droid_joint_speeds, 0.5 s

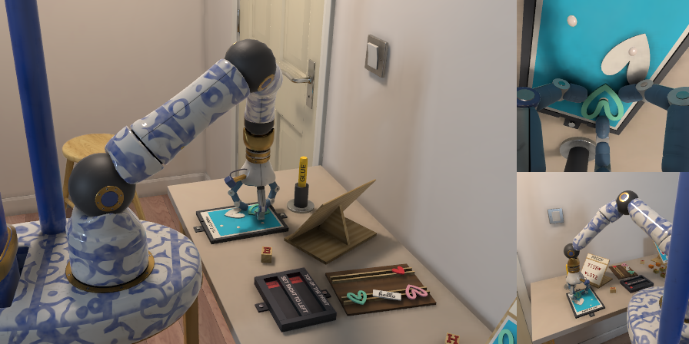R joints -16 54 42 98 -48 47 -12, 394 351 11, -1 0 -100, -6 100 0, 42, tips 0 -29 132, 25 15 133, -26 14 133. Torso joints 529. Camera 160 -940 770, 16 88 -44, 99 -17 3

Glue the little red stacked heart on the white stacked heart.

[0.11, -0.21, 0.17, -0.01, 0.18, 0.22, -0.12, 0.79, 0.000, 0.014, 0.000, -0.009, -0.005, 0.000, 0.010, -0.004, -0.002, -0.001]
